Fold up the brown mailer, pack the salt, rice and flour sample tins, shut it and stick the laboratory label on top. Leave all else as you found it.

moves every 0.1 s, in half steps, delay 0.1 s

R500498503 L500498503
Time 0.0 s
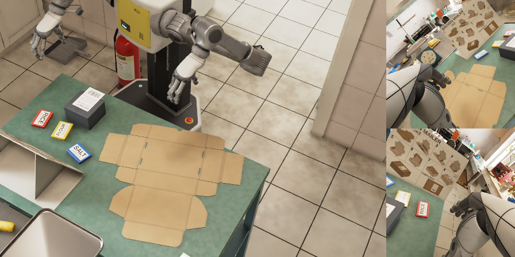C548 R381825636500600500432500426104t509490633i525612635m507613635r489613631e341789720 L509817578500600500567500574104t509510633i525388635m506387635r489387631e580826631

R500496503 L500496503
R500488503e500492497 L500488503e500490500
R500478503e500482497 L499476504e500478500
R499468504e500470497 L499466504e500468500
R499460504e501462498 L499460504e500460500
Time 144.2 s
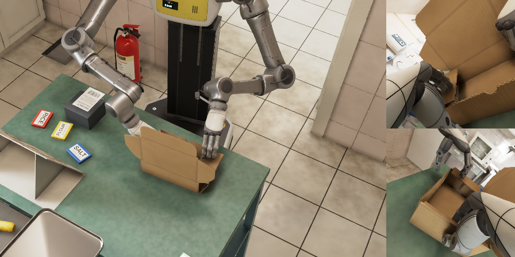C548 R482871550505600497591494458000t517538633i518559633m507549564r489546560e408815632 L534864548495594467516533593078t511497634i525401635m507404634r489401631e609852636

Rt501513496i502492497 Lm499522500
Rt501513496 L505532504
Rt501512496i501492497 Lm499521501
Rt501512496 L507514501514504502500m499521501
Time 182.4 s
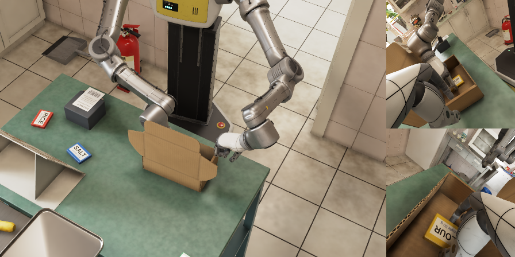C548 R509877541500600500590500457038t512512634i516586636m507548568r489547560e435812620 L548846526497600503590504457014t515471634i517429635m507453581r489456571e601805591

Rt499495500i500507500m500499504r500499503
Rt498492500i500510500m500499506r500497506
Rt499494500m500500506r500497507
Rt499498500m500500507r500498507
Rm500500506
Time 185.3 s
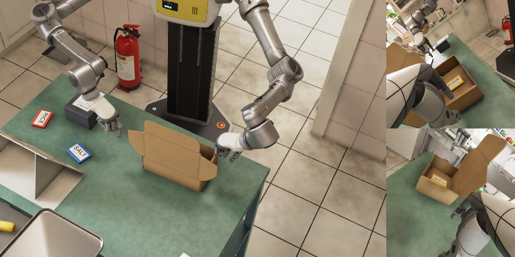C548 R440857563500600500576500435050t511505634i516596636m507547580r489543571e376800654 L548846526497600503590504457014t515471634i517429635m507453581r489456571e601805591

R409516464499508502500
R421514469499508502500
R433512474500506503500
R446508480502506501500
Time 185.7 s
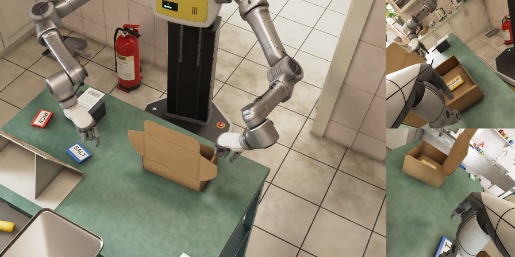C548 R421861555500600500572500430050t511505634i516596636m507547580r489543571e376800655 L548846526497600503590504457014t515471634i517429635m507453581r489456571e601805591

R458506485
R477502493499502502500
hold
hold
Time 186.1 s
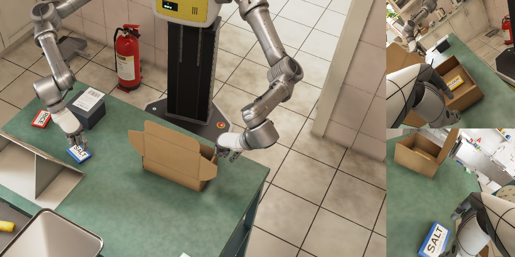C548 R412863552500600501570500428050t511505634i516596636m507547580r489543571e377800653 L548846526497600503590504457014t515471634i517429635m507453581r489456571e601805591

R500498503
R500500503t499497500i500504500
R502512501t499494500i500507500
R502526501t498491500i500510500
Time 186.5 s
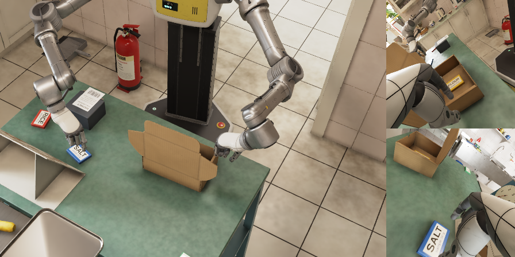C548 R412863552500600500570500428051t511505634i516597636m507547580r489543571e376800654 L548846526497600503590504457014t515471634i517429635m507453581r489456571e601805591

R502536501t498490499i500509499
R500538503t499492499i501508499
R500536503
R500534503
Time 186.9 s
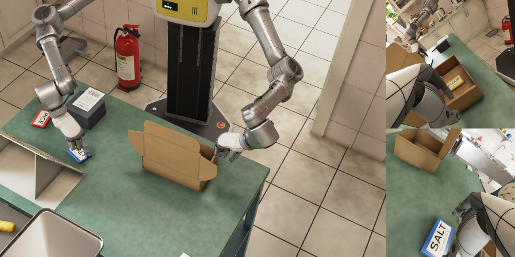C548 R412870551500600500570501428068t509494634i516609635m507547580r489543571e378804653 L548846526497600503590504457014t515471634i517429635m507453581r489456571e601805591

R502526501t500499500
R499522502
R502518501498500499500
R500516503
